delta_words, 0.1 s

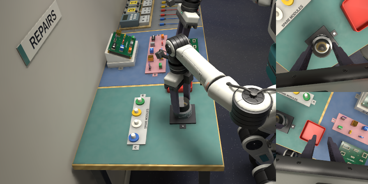R 74 610 938, -29 96 -4, -16 0 99, 38. L 53 710 709, 0 100 0, 60 0 80, 68. Camera 773, -11 66 75, 99 16 0

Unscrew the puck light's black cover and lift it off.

L left 1 cw 11
